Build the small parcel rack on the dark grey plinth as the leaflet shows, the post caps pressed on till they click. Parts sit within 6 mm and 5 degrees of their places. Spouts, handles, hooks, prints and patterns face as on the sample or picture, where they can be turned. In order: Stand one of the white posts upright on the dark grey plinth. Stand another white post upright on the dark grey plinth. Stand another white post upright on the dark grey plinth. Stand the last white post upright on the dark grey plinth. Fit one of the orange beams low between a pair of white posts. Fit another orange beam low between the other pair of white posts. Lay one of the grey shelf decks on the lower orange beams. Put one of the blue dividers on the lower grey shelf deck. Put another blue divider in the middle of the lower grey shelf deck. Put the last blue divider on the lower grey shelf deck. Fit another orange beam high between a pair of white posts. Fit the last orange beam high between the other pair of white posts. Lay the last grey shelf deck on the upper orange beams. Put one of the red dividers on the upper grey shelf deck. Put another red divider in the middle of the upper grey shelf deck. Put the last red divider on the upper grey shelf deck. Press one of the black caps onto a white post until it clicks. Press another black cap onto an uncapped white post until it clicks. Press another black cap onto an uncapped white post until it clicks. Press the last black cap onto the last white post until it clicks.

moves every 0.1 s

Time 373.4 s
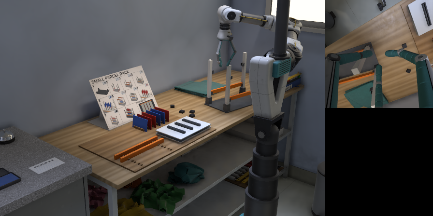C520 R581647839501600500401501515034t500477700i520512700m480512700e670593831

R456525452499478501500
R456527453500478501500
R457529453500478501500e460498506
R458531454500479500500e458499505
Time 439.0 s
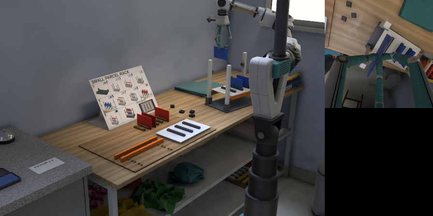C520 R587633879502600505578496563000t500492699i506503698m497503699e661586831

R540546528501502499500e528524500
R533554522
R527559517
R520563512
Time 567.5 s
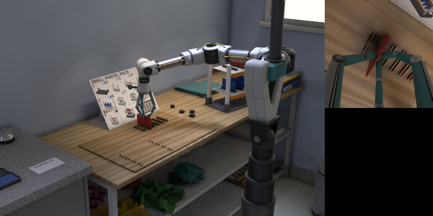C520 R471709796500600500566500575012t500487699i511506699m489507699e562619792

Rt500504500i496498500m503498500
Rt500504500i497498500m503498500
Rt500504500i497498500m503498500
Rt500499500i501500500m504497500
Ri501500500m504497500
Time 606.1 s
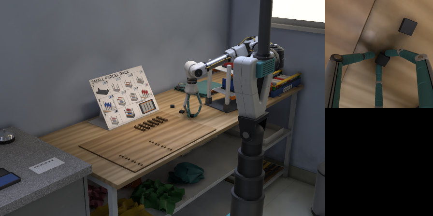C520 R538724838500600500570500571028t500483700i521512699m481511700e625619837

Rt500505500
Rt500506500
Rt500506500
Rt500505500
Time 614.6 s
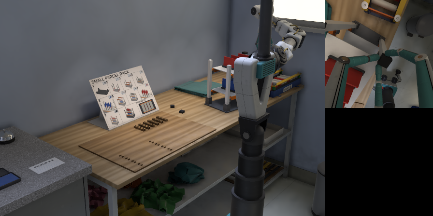C520 R655652911500600500561500421020t500495699i520511699m481510700e676604823

R500498497t500486500i507505500m493504500
Rt500478500i511507500m489507500
Rm492506500
Ri503502500m497503500
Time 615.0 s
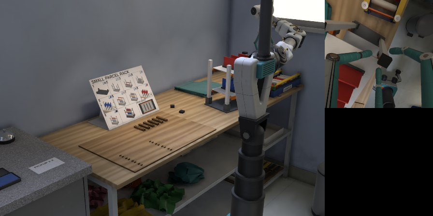C520 R655651911500600500561500421051t500473699i531517699m471517700e676604823

Rt500498500i499500500m502499500
Ri497499500m503498500
Ri496498500m504498500
Ri496498500
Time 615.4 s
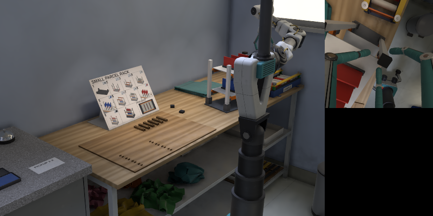C520 R655651911500600500561500421049t500471699i529517700m473516700e676604823

Ri496498500m502499500
hold
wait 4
R500499496
hold
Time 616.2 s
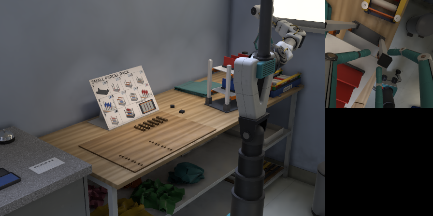C520 R655652911500600500561500421045t500471699i525515699m475515700e676604823

hold
hold
R500498497
R500493496
R498486495
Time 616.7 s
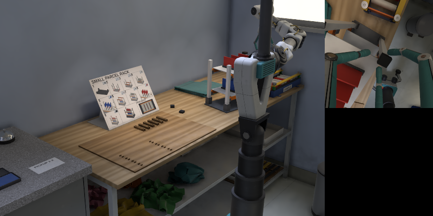C520 R655651910500600500561500421045t500471699i525515699m475515700e676604823

R490474492501496500500
R480464489501492500500
R465461483500486500500
R453465478500481500500
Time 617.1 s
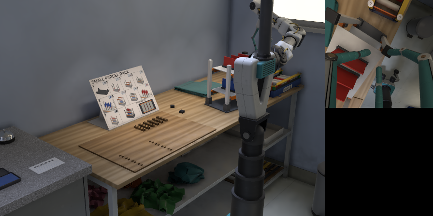C520 R650642908500600501567500426045t500471699i525515699m475515700e675601823

R444473474500477500500
R442480473500475500500
R441486472499475500500e490487502
R441491472499476500500e488487504
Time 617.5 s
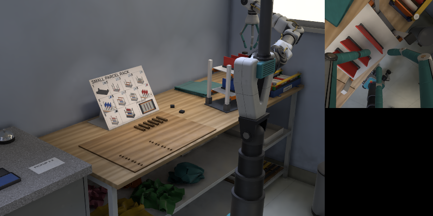C520 R631634900500600501585500447045t500471699i525515699m475515700e672598824

R441494473499476501500e487486504
R441497473499476501500e485487505
R441500473500475501500e484486505
R441503473500475501500
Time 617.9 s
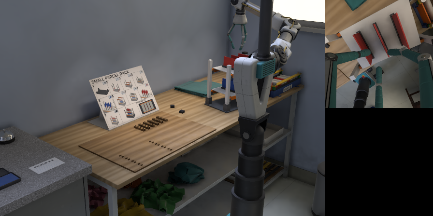C520 R611633891501600500596500473045t500471699i525515699m475515700e667593826

R441505473500475501500
R442507473500476501500
R442511473500476500500
R441513473500476500500
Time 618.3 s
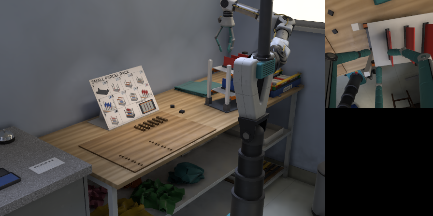C520 R591636883500600501600500501045t500471699i525515699m475515700e661589828

R441517473500475501500e472489507
R441520473499475501500
R442524473499475501500
R442527473500476501500
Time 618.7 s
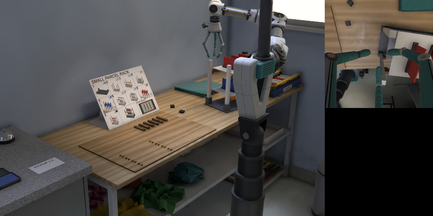C520 R573642875501600500596499527045t500471699i525515699m475515700e650585830

R443532474500476501500
R444535475500477501500e463500507
R447540476500478501500
R450544477500479501500
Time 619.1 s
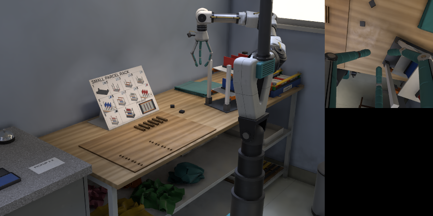C520 R551655866500600500584500555045t500471699i525515699m475515700e637584832

R454548478500481501500
R457552480500482501500
R462555482500484501500e465518505
R466559484500485501500e467520504
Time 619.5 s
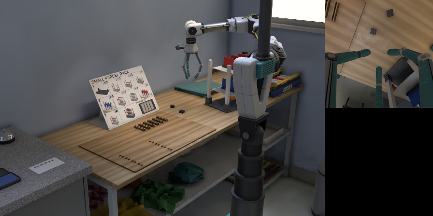C520 R536672860500600500570500572045t500471699i525515699m475515700e624589834

R471562486500488501500e468521503
R476564488501489500500
R480566490501492501500
R484567492500493501500
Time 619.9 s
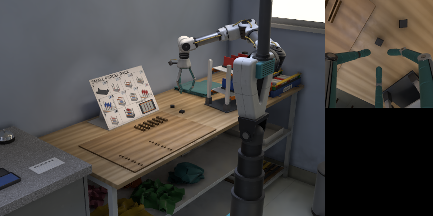C520 R528691856501600500560500580045t500471699i525515699m475515700e613596835

R489566493500495501500e479531501
R494561496
R497548496
R499533498
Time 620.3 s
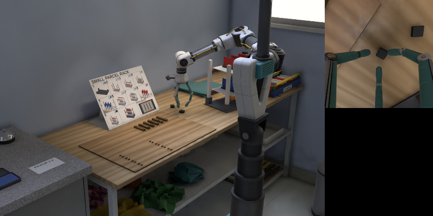C520 R524715855500600500556500583045t500471699i525515699m475515700e607606835

R500517498
hold
hold
hold
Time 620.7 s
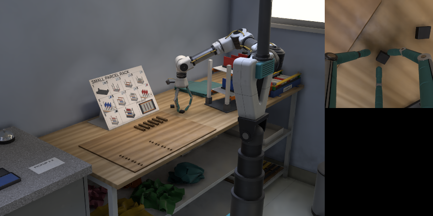C520 R524720855500600500556500583045t500471699i525515699m475515700e606608835

hold
hold
hold
R500498500
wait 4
R501500499
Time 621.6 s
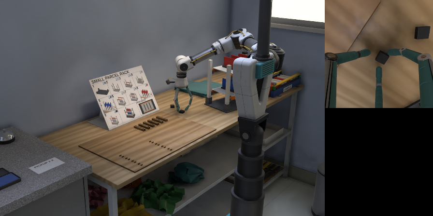C520 R524720855500600500556500583045t500471699i525515699m475515700e606608835

R502502499
R502504499
R501505498
R501505498
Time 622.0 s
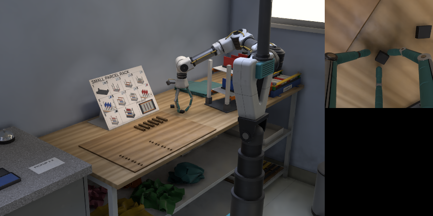C520 R525722855500600500556500583045t500471699i525515699m475515700e606609835

R500505498
R500505499
R500504499
hold
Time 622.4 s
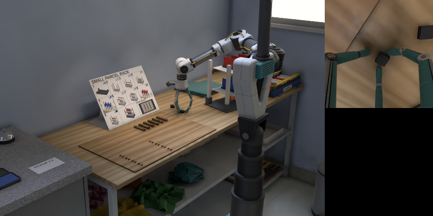C520 R524724855500600500556500583045t500471699i525515699m475515700e605610835

hold
hold
Rt500503500i498498500m503498500
Rt500505500i496497500m505497500
Rt500505500i496497500
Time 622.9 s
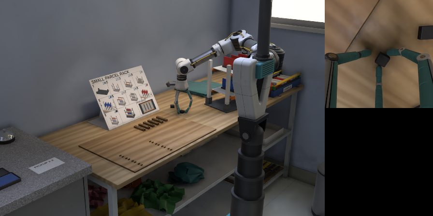C520 R524724855500600500556500583039t500475699i523513699m478513700e605610835

Rt500505500i496498500m505497500
Rt500505500i496498500m505497500
Rt500505500i496498500m505497500
Rt500505500i499500500m501500500
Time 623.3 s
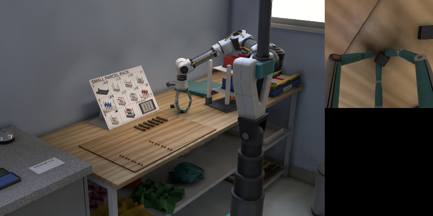C520 R524724855500600500556500583029t500480699i520511700m482510700e605610835

Rt500505500i500501499
Rt500505500m500501499
Rt500505500
Rt500505500i500501500
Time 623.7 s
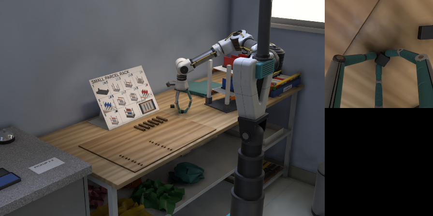C520 R524724855500600500556500583025t500487699i520512699m482510700e605610835

Rt500505500
Rt500505500i501500500
Rt500505500
Rt500505500
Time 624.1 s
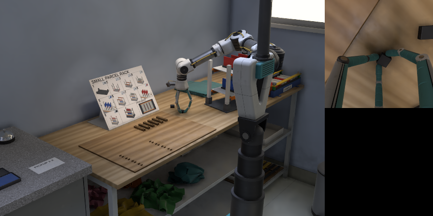C520 R524724855500600500556500583021t500494700i521512699m482511699e605610835

Rt500503499i494497499m506497499
Rt500506497i489494497m510494497
Rt500501500i500501500m500499500
Rt500504499i496498499m505498499
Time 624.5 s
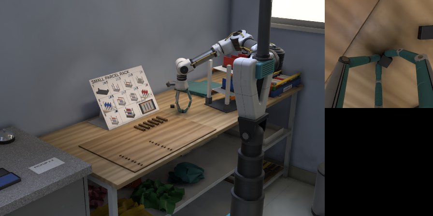C520 R524724855500600500556500583017t500497699i520511699m483509699e605610835

Rt500507498i493496498m508497498
Rt500506498i492495498
Rm508496497
Ri491496497
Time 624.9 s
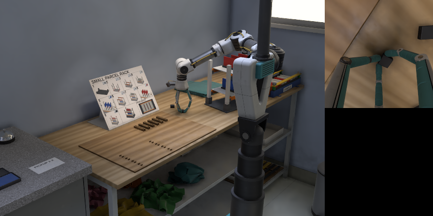C520 R524724855500600500556500583015t500499699i520511699m484509699e605610835

R500495498
R501489499i491496498
R503476501e505489501
R507462504500501500500e513481501
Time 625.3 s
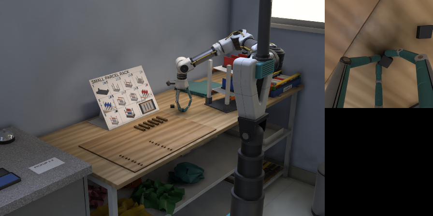C520 R525721855500600500556500583015t500499699i519511699m484509699e606609835

R512449508500502500500e518477502
R517440511500504500500
R522438514500505499500
R524437516500505499500e527478500
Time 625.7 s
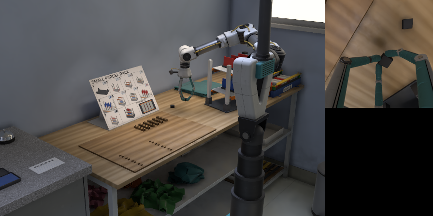C520 R530703859500600500559500581015t500499699i519511699m484509699e615600836

R525437518500505499500e528477498
R526437518500505500500e526479498
R527438519500506500500m509497497e526481497
R528439519500506499500e523482496
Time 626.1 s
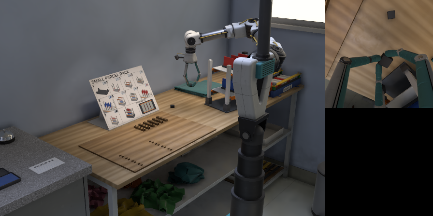C520 R538682866499600500564500577015t500499699i520511699m484509699e625593835

R528440520500506499500e520484496
R529440520500506499500e517485496
R529440521500506499500e516486495
R530440521500506499500e513486495
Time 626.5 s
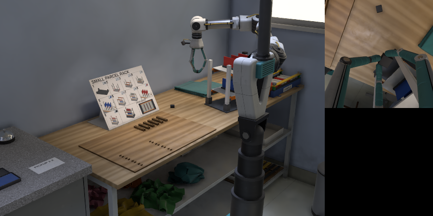C520 R548663873500600500569500572015t500499699i520511699m484510699e632587834

R530441522500507500500e511486495
R531442522500507500500e509486495
R532445522500507500500
R531450522500506499500t500504499i490497497
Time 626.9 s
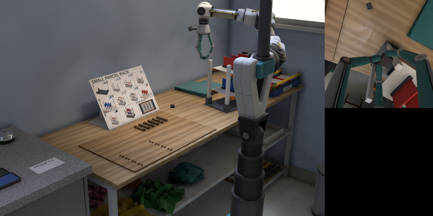C520 R558643881500600500575500567015t500499699i520511699m484510699e636582832

R527462518500506499500
R520478514
R513495508501503499500
R507507504
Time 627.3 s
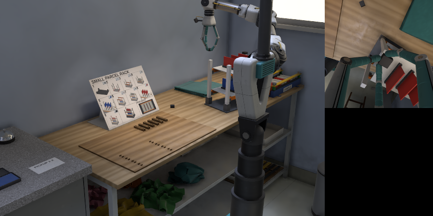C520 R566634887500600500578500563015t500499699i519511699m484510699e637580831

R503511500
hold
hold
R500500498
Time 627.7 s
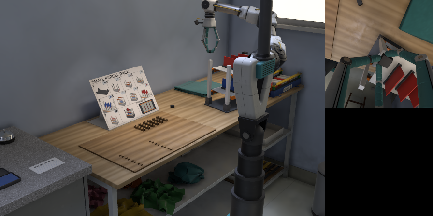C520 R567637888501600500579499562015t500499699i519511699m484510699e638582831

hold
R500499498
R500499498
R501504498
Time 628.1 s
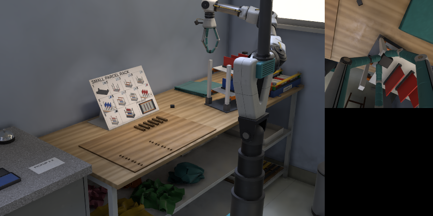C520 R567638888501600500579499562015t500499699i519511699m484510699e638582831

R501510498500499501500
R502518498
R502523498m509498498e506509502
R501524499
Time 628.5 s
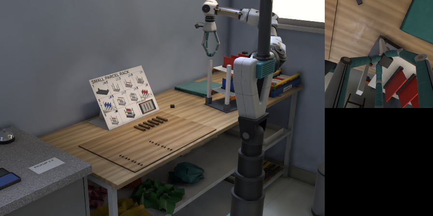C520 R567644888500600500578500563015t500499699i519511699m484510699e640584832

R501521498
R500515498
R501510498
R500507498
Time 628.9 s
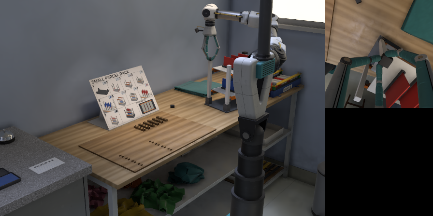C520 R567650888500600500578500563015t500500699i519511699m484511699e641586832

R500506498
R500506498
R500504498
R500502498
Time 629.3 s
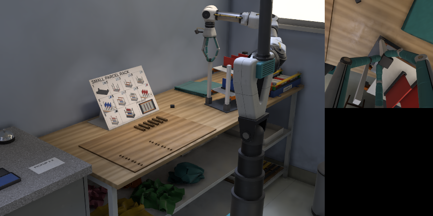C520 R567652888500600500578500563015t500500699i519511699m484510699e642587833

hold
hold
R500499499
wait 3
Rt500501499i494498498m506498498
Rt500501500i499500500m501500500
Rt500499500i501500500m499500500
Rt500499500i501501500m499501500
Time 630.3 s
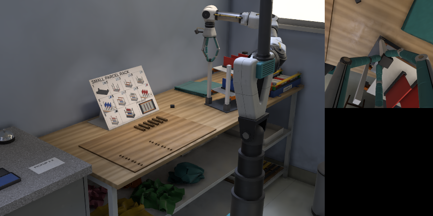C520 R567652888500600500578500563017t500499699i520512699m482511699e641587833

Rt500498500i502501500m498501500
Rt500497500m498502500
Rt500489500i506504500m494504500
Rt500478500i511506500m490506500
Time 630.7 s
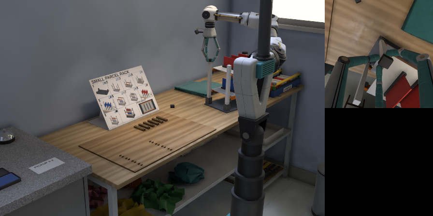C520 R567652888500600500578500563026t500493699i523514699m479513699e641587833

Rt500478500i511506500m490505500
Ri506503500m494502500
Ri501500500m499500500
Ri498499500m502498500
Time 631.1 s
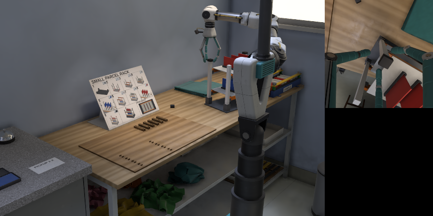C520 R567652888500600500578500563054t500471699i533519699m470517699e641587833

Ri497498500m504498500
Ri496498500m504498500
Ri496498500m503498500
Ri496498500
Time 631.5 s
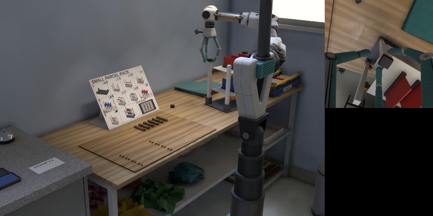C520 R567652888500600500578500563048t500471699i529517699m474515699e641587833

Ri496498500
hold
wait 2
R500492498
R498486497
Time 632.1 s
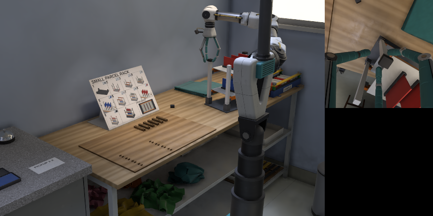C520 R567652888500600500578500563045t500471699i525515699m475514699e641587833

R490477496500503500500
R479475495500507500500
R464488494500512500500
R452507492500516500500
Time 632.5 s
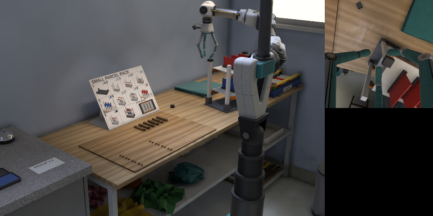C520 R561645887500600500582500557045t500471699i525515699m475514699e635584832

R447527491500518500500e454502503
R447539492500518500500e454507502
R451546492500517500500e456512502
R453550492500515501500e457517502
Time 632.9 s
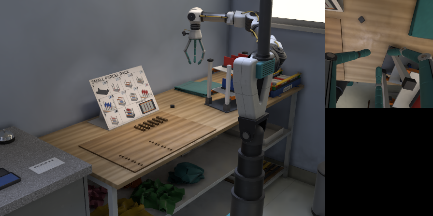C520 R544656885500600499592500539045t500471699i525515699m475514699e620585833

R456552492500515501500
R458554492501514501500
R460555493501514500500
R461556493501513500500
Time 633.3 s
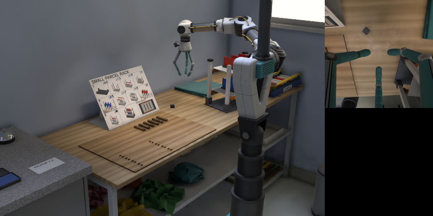C520 R529675883500600499597500523045t500471699i525515699m475514699e606592833

R463558493500512500500e455531492
R465559493500511501500
R468560494501511501500
R472561494501510501500
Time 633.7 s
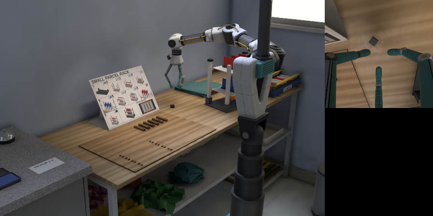C520 R518692881500600499599500511045t500471699i525515699m475514699e591602830

R477561495501508500500
R483557496501506500500
R490545496
R496531497e484524490
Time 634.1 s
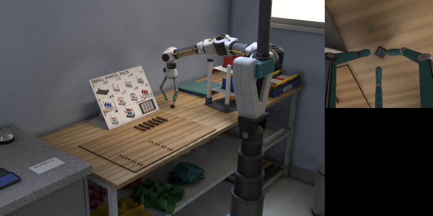C520 R510715880501600499600499501045t500471699i525515699m475514699e580616826

R500516498e490513494
R501506498500500501500
hold
hold
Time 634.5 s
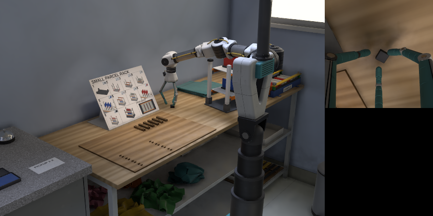C520 R509720880500600499600500501045t500471699i525515699m475514699e578618825

hold
R501498498
R501499498501501500500
R501501499
R501502499
